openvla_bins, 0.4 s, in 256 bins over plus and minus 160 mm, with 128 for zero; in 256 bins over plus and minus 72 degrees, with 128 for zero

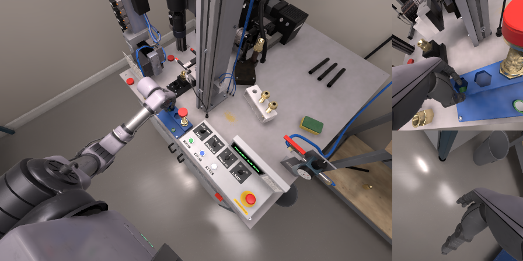R 221 796 808, -28 86 43, 51 -24 83, 96, tips 15 -12 123, 26 106 124, 5 106 125, -16 106 122, -40 102 103. L -144 -119 850, -13 55 82, -54 66 -53, 9, tips 15 -29 125, 22 -64 125, 5 -43 75, -11 -40 66, -27 -38 59. Base. Head 40 68. Camera 1635, 0 -37 -93

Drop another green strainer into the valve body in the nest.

128 128 128 128 128 128 255 128 128 128 128 128 128 128 128 128 128 128 128 128 128 128 123 136 134 127 128 128 24 128 128 128 128 128 128 128 128 128 128 128 128 128 128 128 128 128 128 128 128
